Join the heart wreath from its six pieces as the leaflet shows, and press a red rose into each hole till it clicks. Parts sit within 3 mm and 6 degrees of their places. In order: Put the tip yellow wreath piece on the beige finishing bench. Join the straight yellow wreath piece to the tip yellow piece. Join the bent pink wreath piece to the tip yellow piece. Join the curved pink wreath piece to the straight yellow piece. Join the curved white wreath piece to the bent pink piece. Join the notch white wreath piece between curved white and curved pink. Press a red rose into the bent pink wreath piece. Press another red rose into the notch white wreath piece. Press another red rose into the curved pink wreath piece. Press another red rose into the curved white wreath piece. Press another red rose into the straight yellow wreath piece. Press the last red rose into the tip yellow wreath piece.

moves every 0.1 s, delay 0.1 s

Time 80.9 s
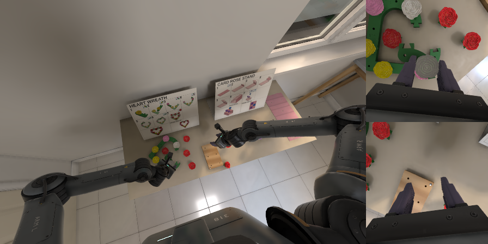C569 R548700294477596519564500577056e625586279 L479705258520594527580500440044e391614233

hold
L506502507e507501508
L513504514e515504513
L518505519501499500500e519506514
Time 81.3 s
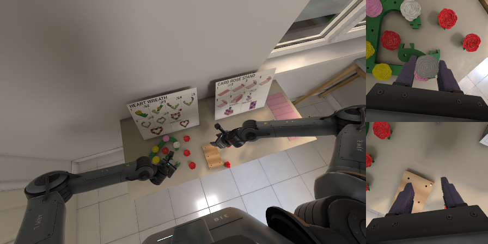C569 R548700294477596519564500577056e625586279 L481705260520594526580500440044e392614235

L518506519
L515509517
L512511513
L507513508
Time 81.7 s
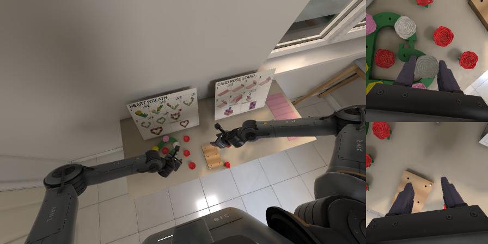C569 R548700295477596519564500577056e625586279 L488709268520594527580500440044e400617240

L502515503
L500512500
L500508500
L500505500
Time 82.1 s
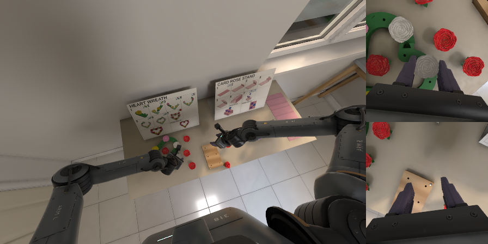C569 R548700294477596519564500577056e625586279 L490715269520594527580500440044e404619241

L500505500
L500505500
L500503500
L500503499
hold
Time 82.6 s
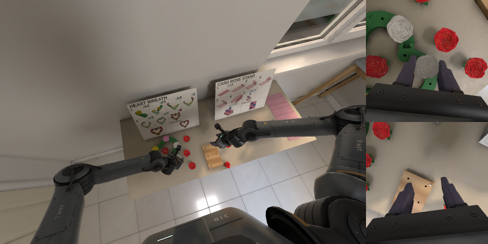C569 R548700295477595519564500577056e625586279 L490716270520594528580500440044e404620241

hold
L500500499
L500497499
L500496500
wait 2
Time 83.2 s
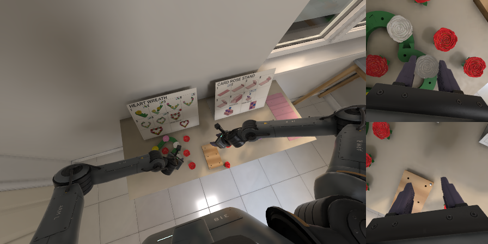C569 R548700294477596519564500577056e625586279 L490716269520594527580500440044e404620241

hold
L500500500500500499500
L500501500
L500502500
L500502500
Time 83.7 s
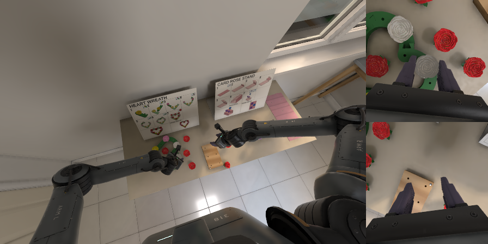C569 R548700295477595519564500577056e625586279 L490716270521594527580500440044e404620241

L500502500
L500502499
L500502499
L500503500
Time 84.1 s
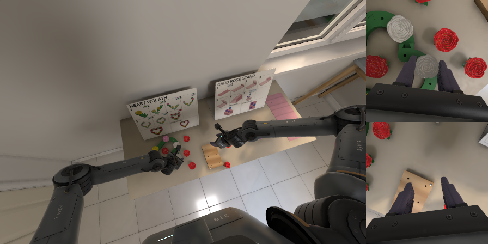C569 R548700295477596519564500577056e625586279 L490716270521594527580500440044e404620241

hold
hold
hold
L499500500497500498500
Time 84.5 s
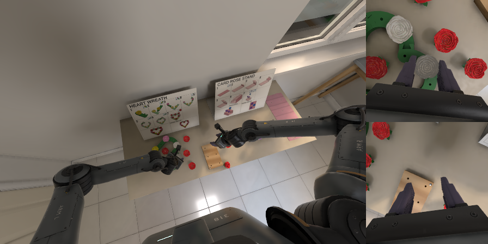C569 R548700295477595519564500577056e625586279 L490717270521594527580499440044e404620241

L499498500495500496500
hold
L500499501501500499500
L501501500
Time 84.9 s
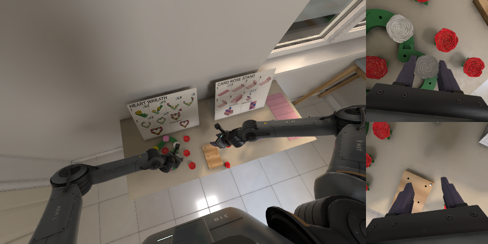C569 R548700295477595519564500577056e625586279 L490716270524594523580494441044e403619240

L500502500
L500502500501500500500
hold
L500502499502500501500
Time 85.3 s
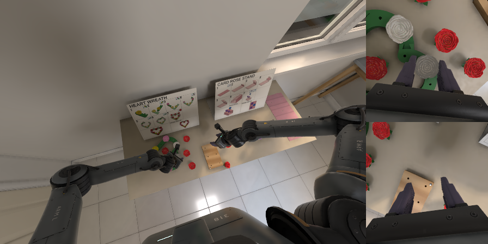C569 R548700295477595519564500577056e625586279 L490717270525594525580495440044e403620240

hold
L500503499501500500500
hold
hold
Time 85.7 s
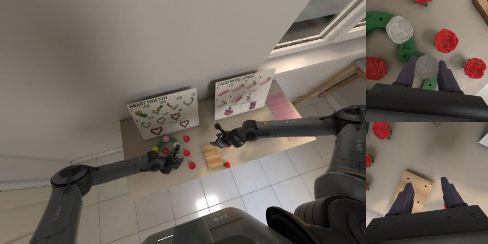C569 R548700295477595519564500577056e625586279 L490717270524593527580496440044e403620240

R494493502500494500500 L499499499500500498500
R486487505500488500500 L499497499500500496500
R477490509501484501500 L499497501500500496500
R471497512501482501500 L500498501
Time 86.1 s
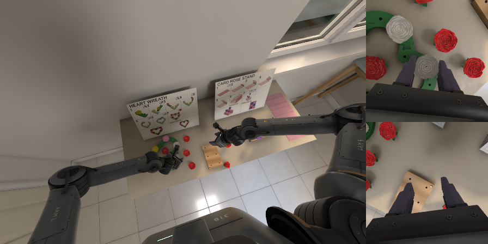C569 R545697296475595517557500582056e624585281 L490716270527592527580494441044e401619239

R468499513500482501500
R468500513500482501500
R469500513500482501500
R469499513500482501500e470499520
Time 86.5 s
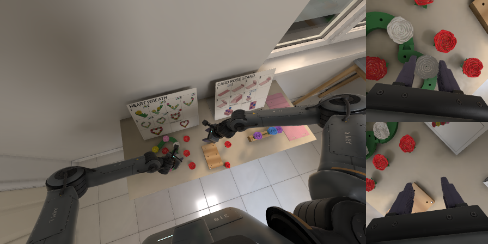C569 R532696301470595510532500595056e614586289 L490716270529592527580493440044e400619238

R468499513500482501500
R468500513501482501500
R469500512500482501500
R470499512500483501500
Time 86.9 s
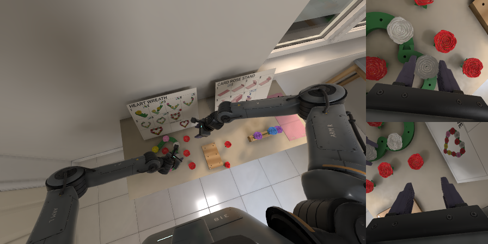C569 R517696307467594501504500600056e600586297 L490716270529592527580493440044e400619238

R472499512500484501500
R476500509500486501500
R485500506500492500500
R493500503500497500500
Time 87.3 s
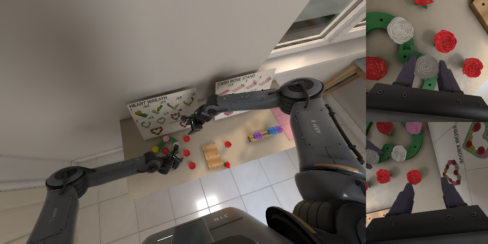C569 R505696312466594493479500598056e587586302 L490716270529592527580493440044e400619238

R498500501500499500500
hold
hold
L500500500502500500500
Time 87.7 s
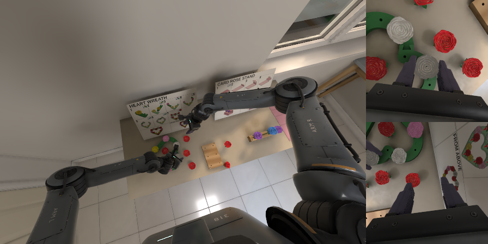C569 R503696313467594492476500597056e585586303 L490716270529592527580493440044e400619238

hold
L500501499501500500500
L500502500501500500500
L500502500501500501500
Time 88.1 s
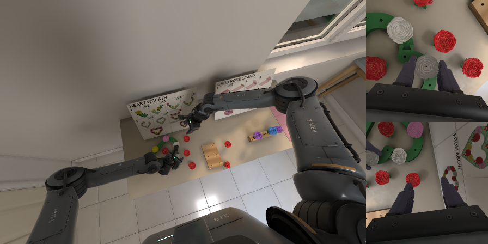C569 R503696313467594492476500597056e585586303 L490716270529591529580494440044e400619238

L500502499502500501500
L500502499
L500503499501500500500
L499503499501500500500
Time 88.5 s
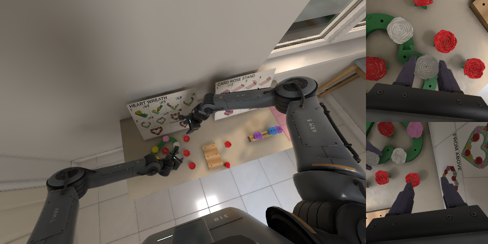C569 R503696313467594492476500597056e585586303 L490716270528591531580496440044e400619238

hold
hold
L499500499500500498500
R500500500 L499497499500501496500
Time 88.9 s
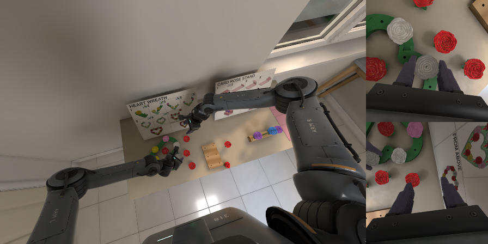C569 R503696313467594492476500597056e585586303 L490717270529590532580496440044e400620237

L500496500
hold
hold
hold
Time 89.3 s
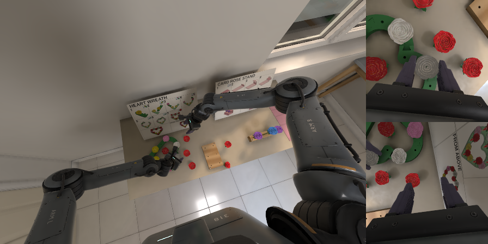C569 R503696313467594492476500597056e585586303 L490716270532589532579493440044e398619237

hold
L500501500
L500501500501500500500
L500501499
L500502499501500500500
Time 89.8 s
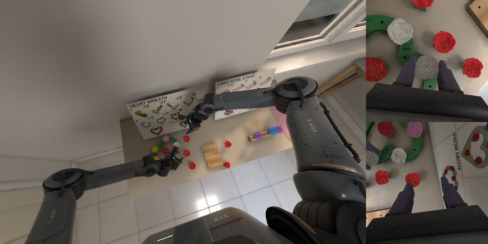C569 R503696313467594492476500597056e585586303 L490716270532589532579494439044e398619237

L500502500
L500502500502500500500
L500502500
L499502499502499501500
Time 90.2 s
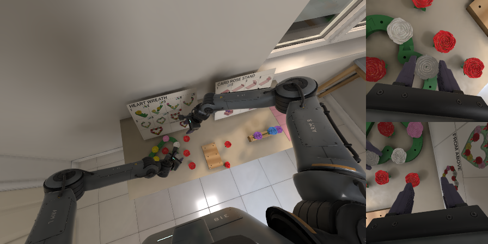C569 R503696313467594492476500597056e585586303 L490717270532588534579495439044e398619236

hold
hold
hold
L500502500501500500500
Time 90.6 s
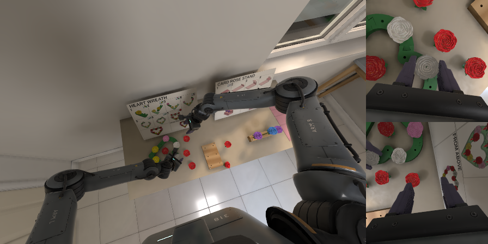C569 R503696313467594492476500597056e585586303 L490717270531588536580496440044e398620236

L500504500503500500500
L500504499503500500500
L500502500502500500500
hold
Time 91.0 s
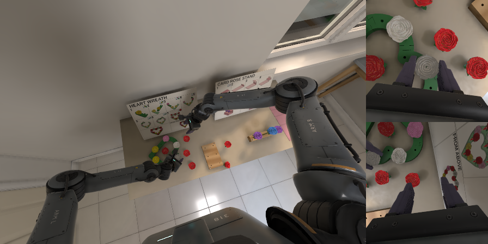C569 R503696313467594492476500597056e585586303 L490718270531587539580499440044e399621235

hold
L500501500500500500522
hold
hold
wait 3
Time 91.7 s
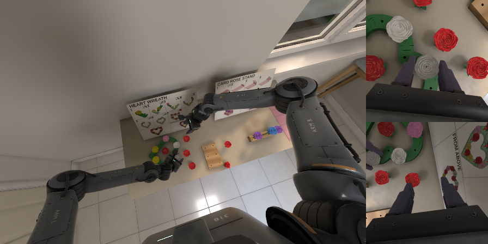C569 R503696313467594492476500597056e585586303 L490719270531587539580499440054e399621235

L500500501
hold
hold
hold
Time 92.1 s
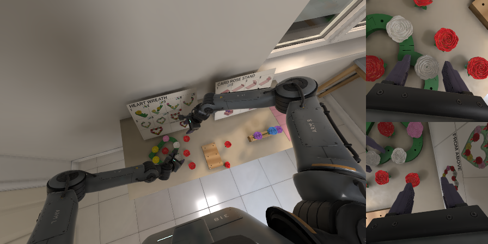C569 R503696313467594492476500597056e585586303 L490719270531587539580499440066e399621235

R510501497500501500500 L499491500500499500490
R522502494500502500500 L498482501499497501500
R535503491500503499500 L492477504497492502500
R544502489500504499500 L484476508495487503500
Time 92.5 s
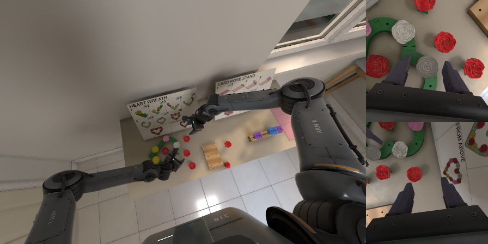C569 R510697311467594493478500598056e589586302 L489713270528587539582499443059e398619235

R548503488500505499500 L474484512495486504500
R549504487500504499500e539492482 L469495515495486504500
R549503487500504499500 L468500515494486503500
R549502488500505499500 L470500515494487502500
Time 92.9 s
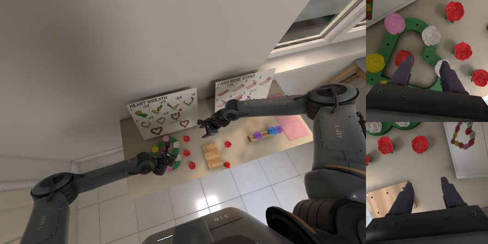C569 R531698305468595495485500599056e606583295 L477708276516592537592500462056e394617233

R549503488500505499500e540500469 L475500512496490502500
R548504488500504499500 L482501508497493502500
R547504487500504499500 L490501505498496501500
R542502489500504499500 L496500503
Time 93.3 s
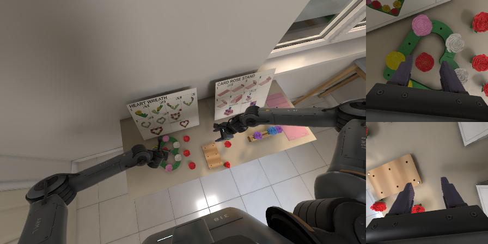C569 R553699300469595497492500600056e623582282 L468708281508594533597500475056e392617232

R533502491500503499500 L498500501
R524502494500502500500
R514501497
R507501499
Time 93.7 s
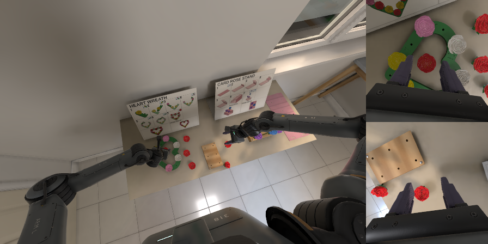C569 R567700296470595499496500600056e633580272 L467708281508594533597500475056e392616232

R502501500
R501500500
hold
hold
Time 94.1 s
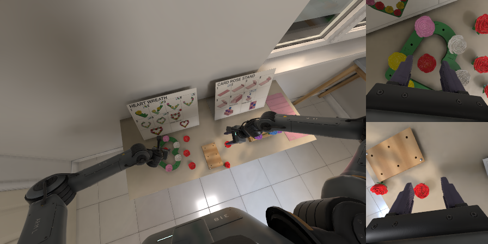C569 R568700296470595499496500600056e634579271 L467708281508594533597500475056e392616232

L501509499
L502519498
L502522499
L501520500
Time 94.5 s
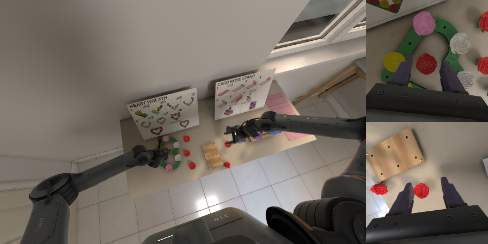C569 R568700296470595499496500600056e634579270 L467714281508594533597500475056e393618232

L500514500
L500507500
L500503500
hold
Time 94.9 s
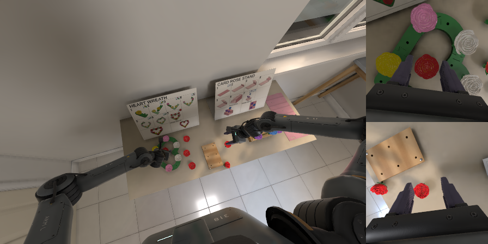C569 R568700296470595499496500600056e634579271 L467719281508594533597500475056e395620232

L500500500500499500500
hold
hold
L500500499500500500460
L500500499500500500460
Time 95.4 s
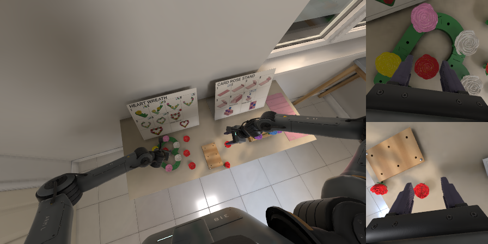C569 R568700296470595499496500600056e634579271 L467719281508594533597500476056e395620232

L500500500500500500460
hold
L500499500500500500460
L500500500500500500490
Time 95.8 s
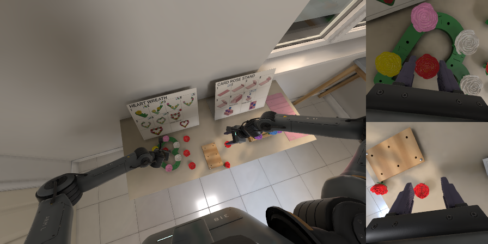C569 R568700296470595499496500600056e634579271 L467719281508594533597500476044e395620232

L500499500500501500490
L500491500500502500490
L499482501500503500500
L495475502500506500500
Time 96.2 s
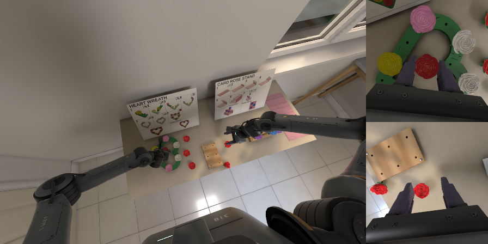C569 R568700296470595499496500600056e634579271 L468716281509594533597500474044e394619232

L492472504500509500500
L488479506500509500500
L487489507500508500500
L490496504
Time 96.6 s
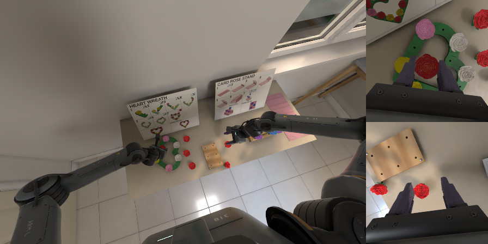C569 R568700296470595499496500600056e634579270 L463706283513594532593500463044e389613232

L495499502
L498500501
hold
hold
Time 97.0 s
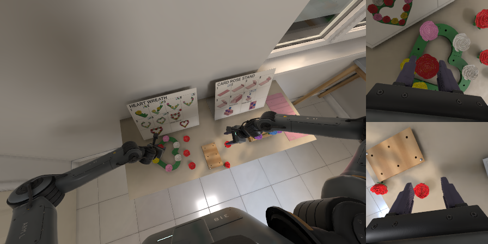C569 R568700296470595499496500600056e634579270 L461705284514594532592500460044e387611231

hold
L498503509500501500500
L495506518
L494508521
L494510519
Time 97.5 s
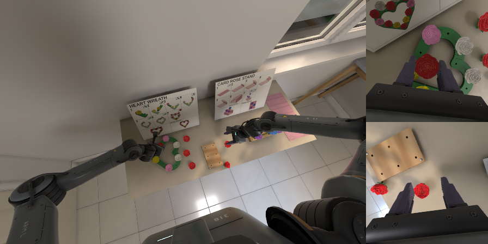C569 R568700296470595499496500600056e634579271 L460707288514594532591500460044e388611233

L497514512
L499515505
L500514500
L499511500
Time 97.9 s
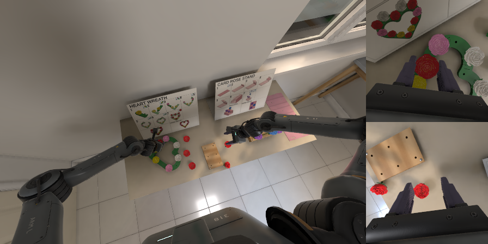C569 R568700296470595499496500600056e634579270 L459713293514594531591500460044e391613235

L499507500
L500505500
L501505499
L501504499
